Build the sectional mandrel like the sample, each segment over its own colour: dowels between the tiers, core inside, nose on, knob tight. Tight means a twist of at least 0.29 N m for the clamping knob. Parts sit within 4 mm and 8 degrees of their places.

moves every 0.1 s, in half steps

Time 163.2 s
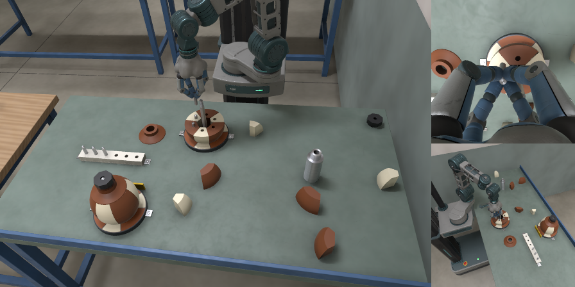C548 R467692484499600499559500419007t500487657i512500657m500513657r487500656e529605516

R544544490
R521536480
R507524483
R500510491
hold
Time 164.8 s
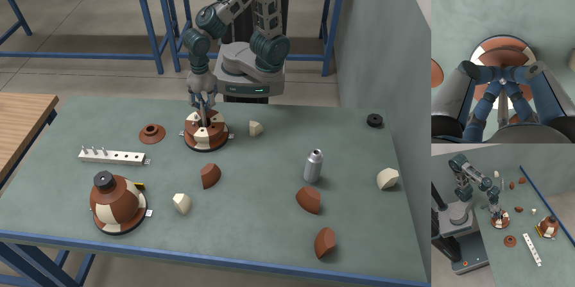C548 R473705481500600500560500420007t500487657i512500657m500513657r487500656e527606514

R500510500
R500512500
R500512500
R500510500
R500510500
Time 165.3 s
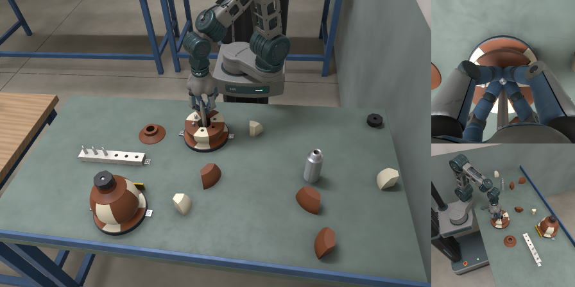C548 R473708481500600500560500420007t500487657i512500657m500513657r487500656e526606514

R500510500
R500512500
R498512501
R498510501
R500510500
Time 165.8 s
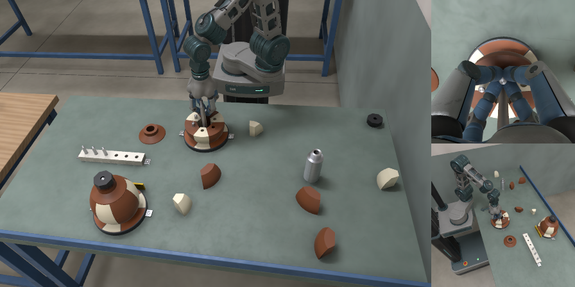C548 R473711481500600500560500420007t500487657i512500657m500513657r487500656e524606513

R500510500
R500512500
R500508500
R500500500
hold
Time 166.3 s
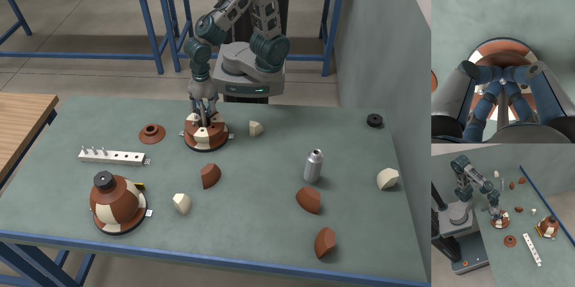C548 R473712481500600500560500420007t500487657i512500657m500513657r487500656e524606512

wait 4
Rt500507496i488499493m500488493r511499494
R500502500t500503499i495500498m500495498r505500498
Rt500499500i501500500m500501500r499500500
R500500500t500497500i503500500m500503500r497500500
R500500500t500496500i504500500m500504500r496500500
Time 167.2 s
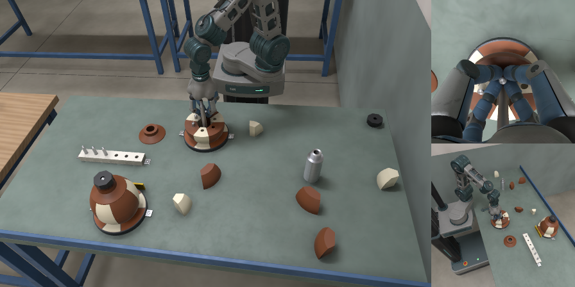C548 R473712481500600500560500420011t500485657i514500657m500515657r484500657e524606512

R500496500
R500486500t500498500r499500500
R497474504t500498500i503500500m500502500
R490462519r499500500
R477454537
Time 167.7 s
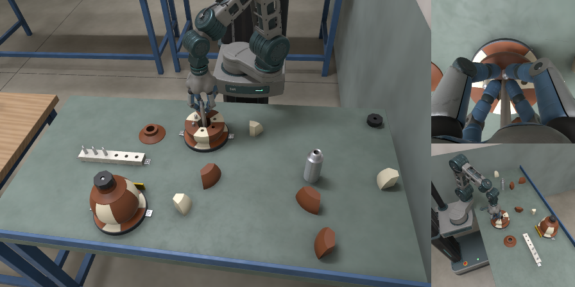C548 R472706483499600500560500420018t500481657i518500657m500518657r482500657e526606514

R449450541m500501500
R421454534t500497500i503500500m500504500r496500500
R399464518
R388474503499502498500
R385484489
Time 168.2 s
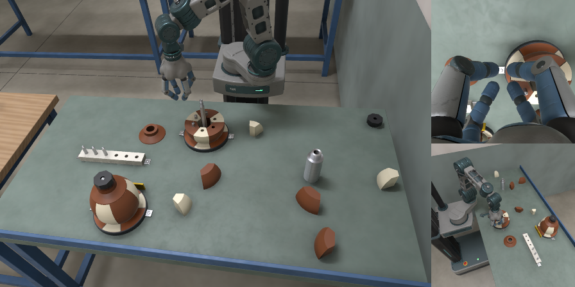C548 R448696489500600499559499419025t500479657i521500657m500522657r478500657e516606510

R384492479500502500500
R385500469
R388506461
R393512453
R396514447499502503500
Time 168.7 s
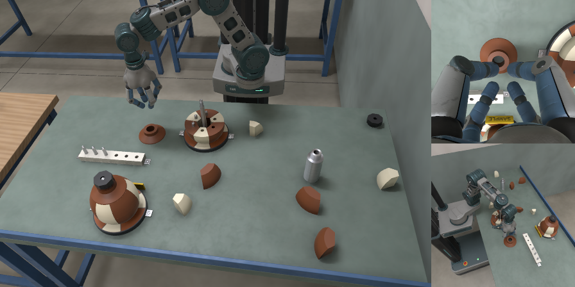C548 R418697479501600500559500419025t500478657i521500657m500522657r478500657e487612501

R400518440
R402522437498502501500e403550464
R407528432498502501500e407558462
R411530428
R419532426499502503500
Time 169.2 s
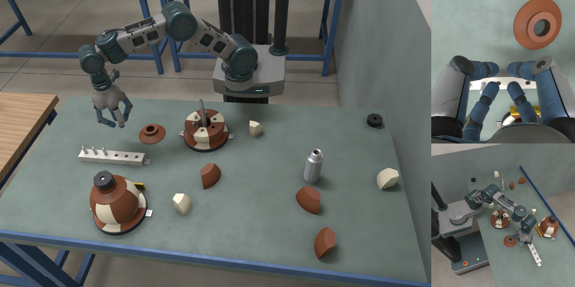C548 R393703462501600500557500418025t500478657i521500657m500522657r478500657e461626490

R424534427
R440532435
R454528445496502502500
R468522458
R480516472
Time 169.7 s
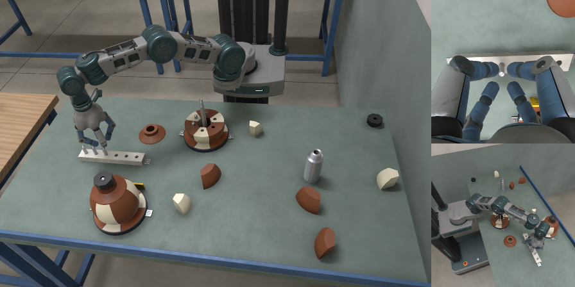C548 R380710448501600500556500417025t500478657i521500657m500522657r478500657e443640483

R491510484
hold
hold
hold
R502508499
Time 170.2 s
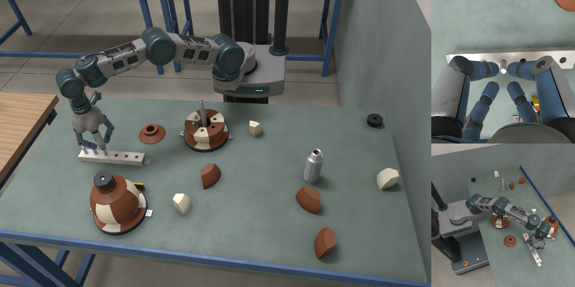C548 R379711447500600499556499417025t500478657i521500657m500522657r478500657e442641482

R502518499
R502528499
R500530500t500504500i496500500m500496500r504500500
R502524499
R502516499t500504500i496500500m500496500
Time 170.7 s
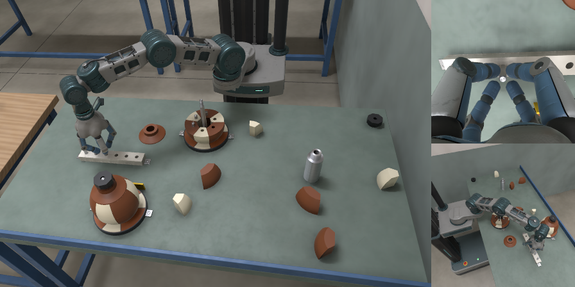C548 R379718446500600499556499417019t500482657i518500657m500519657r481500657e442643482

Rt500504500i496500500m500496500r504500500
Rt500504500i496500500m500496500
R498500501t500504500i496500500m500496500r504500500
Rt500504500i496500500m500496500r504500500
R500500500t500504500i496500500m500496500
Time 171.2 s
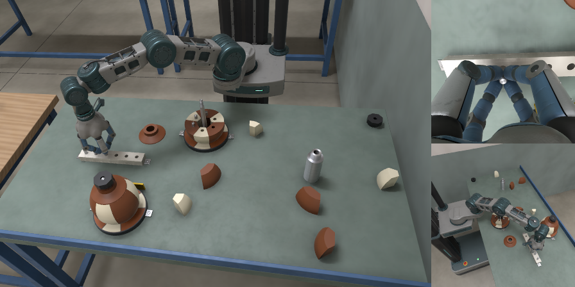C548 R379718447500600499556499417009t500487658i514500657m500515658r485500657e442643482

Rt500501500i499500500m500499500r501500500
Rt500504498i494500497m500493497r506500497
Rt500507495i488500493m500488493r511500494
R500498500t500510494i485500491m500484491r515500492
R500486500t500509495i486500492r514500492
R500470500m500486492
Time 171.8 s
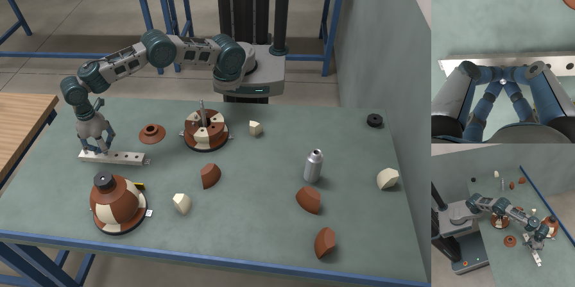C548 R379717447500600499556499417007t500488657i512500657m500514657r486500657e442643482

R510452501502502499500i487500493
R526440502e528474501
R549432503500504500500e549460503
R568430504500506500500
R582432505500506500500
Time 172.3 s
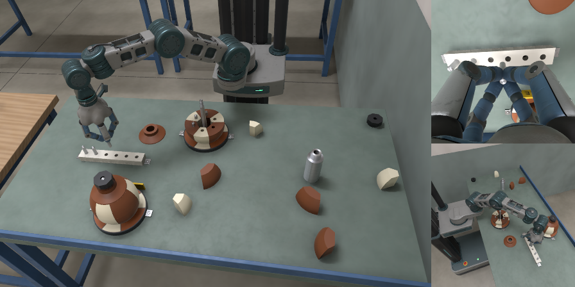C548 R389702447500600499553500416007t500488657i512500657m500513657r486500657e452634483

R592436507502506499500
R600440508502506499500
R602444508502506499500
R603452510502506499500
R606458511502506499500
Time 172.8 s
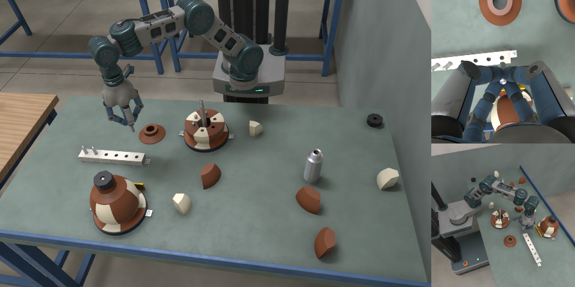C548 R415687449499600499549500413007t500488657i512500657m500513657r486500657e477619488

R610466511502506499500
R610472511501506497500
R613480512501506497500
R613488512502506499500
R614498513502508499500
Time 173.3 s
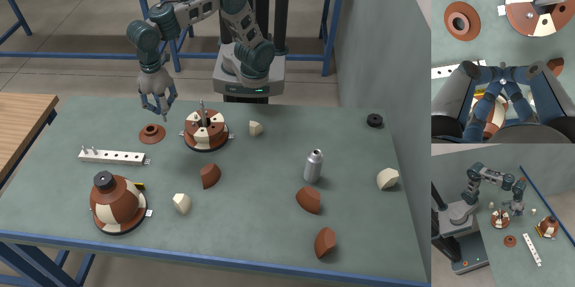C548 R444680452499600499544500410007t500488657i512500657m500513657r486500657e502610496

R613506516502508499500
R610518518502506499500
R606530520502506499500
R596544523501506497500
R580554525501504497500
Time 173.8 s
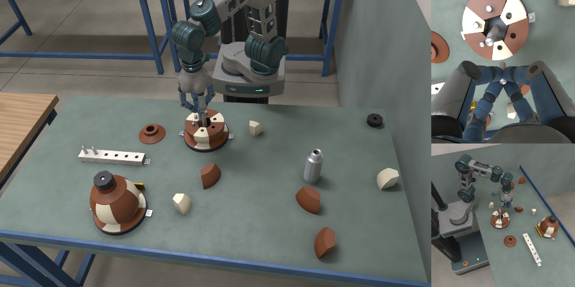C548 R473687457500600500538500407007t500488657i512500657m500513657r486500657e523606508

R554558528
R529556528500502500500
R505544522
R493530517
R493516508
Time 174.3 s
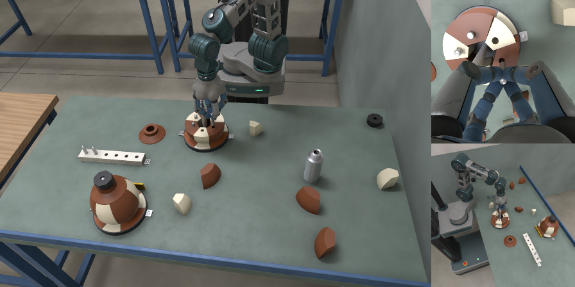C548 R480700463500600499537500407007t500488657i512500657m500513657r486500657e526606511

hold
hold
hold
R498500501
R498504501
R498506501
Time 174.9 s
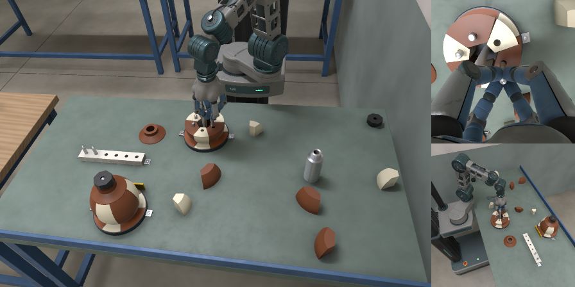C548 R480701464500600500537500407007t500488657i512500657m500513657r486500657e526606511

R499508498
R500510500
R500512500
R500512500
R500500500
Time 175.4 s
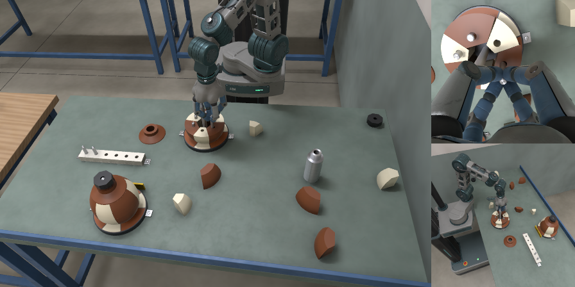C548 R480702464500600499537500407007t500488657i512500657m500513657r487500656e525606510

hold
hold
hold
hold
hold
R501492502499500498500
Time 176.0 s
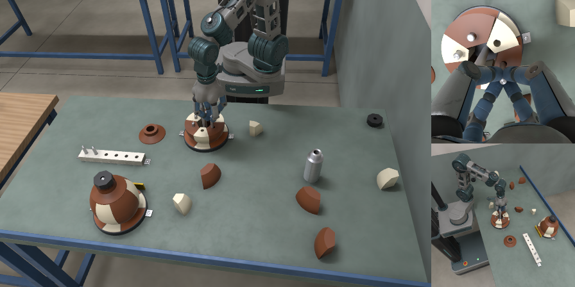C548 R480702464500600500537500407007t500488657i512500657m500513657r486500656e525606510

R501484502
R500486500
hold
hold
hold
hold
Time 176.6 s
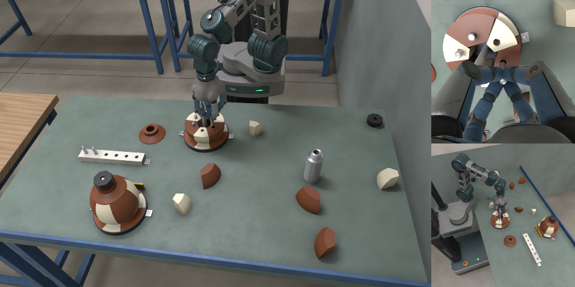C548 R480700464501600499537499407007t500488657i512500657m500513657r486500656e526606511

R500502500499500498500
R500506500
R500510500
R500512500
R500512500
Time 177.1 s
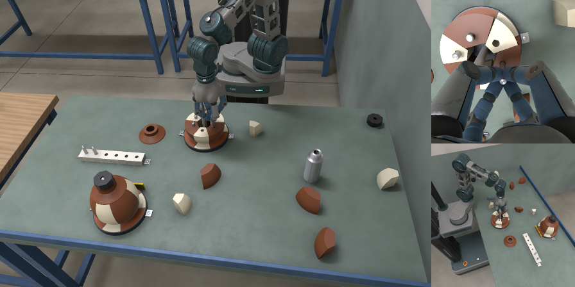C548 R480702463501600499537498407007t500488657i512500657m500513657r486500656e525606510

R500510500
R500510500
R500510500
R500512500
R500512500
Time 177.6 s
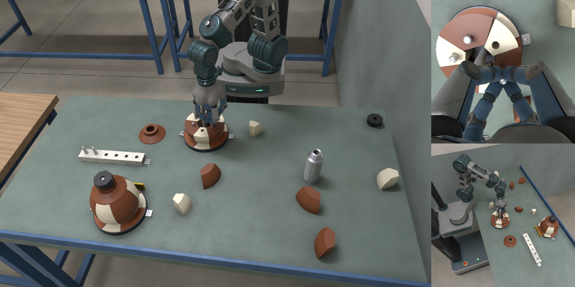C548 R480705464501600499537498407007t500488657i512500657m500513657r486500656e524606509

R500510500t500508496m499485492
R498510501
R498512501
R500512500
R500510500
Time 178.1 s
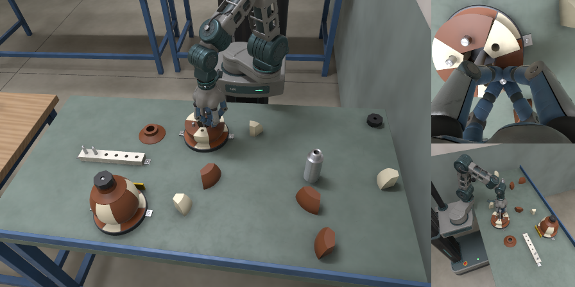C548 R480709464501600499537498407007t500488657i512500657m500513657r486500656e523606508

R500510500
R500510500
R500512500
R500512500
R500510500
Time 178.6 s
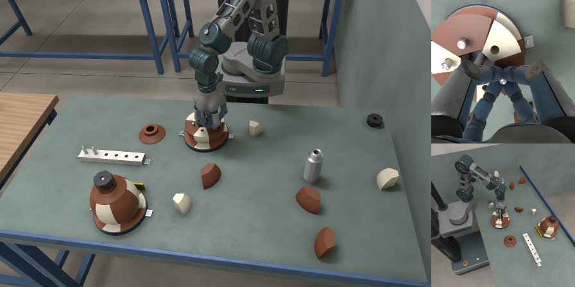C548 R480712464501600499537498407007t500488657i512500657m500513657r486500656e522607507

R500510500
hold
hold
R500500500
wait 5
R500502500t500504498i493500496m499492496r507500497
Rt500501500i499500500m500499500r501500500
Rt500498500i502500500m500502500r498500500
R500500500t500496500i504500500m500504500r496500500
hold
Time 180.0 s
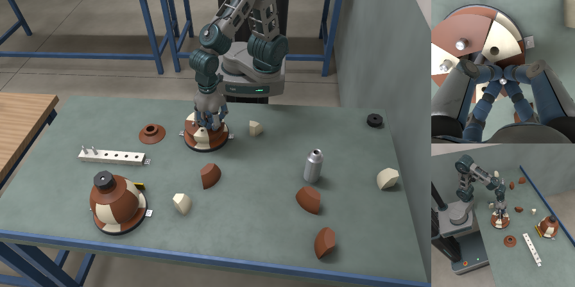C548 R480712464501600499537498407013t500485657i515500657m500516657r484500657e521607506

R500496500
R500486500t500498500i502500500r500500499
R502474495t500498500i502500500r500500501
R515468474m500501500
R521468450500502500500t500499501r499500501
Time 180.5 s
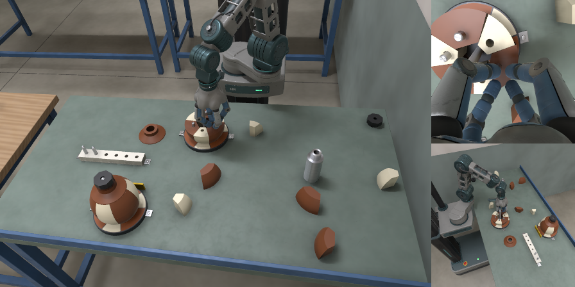C548 R482707460501600499536498407017t500482657i518500657m500518657r482500657e523606508

R499466430500508500500i501500500r499500500
R464462420500518500500t500496500i504500500m500504500r496500500
R426468426499528498500
R403478439499534498500t500497500m500503500
R388486453500536500500
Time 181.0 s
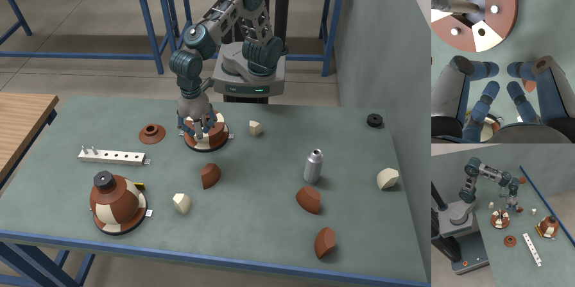C548 R466699442501600499515499401025t500478657i522500657m500522657r479500658e512610496

R383490465500538500500
R382496475500538500500
R380500483498538501500
R378504489498538501500
R379506495498536501500
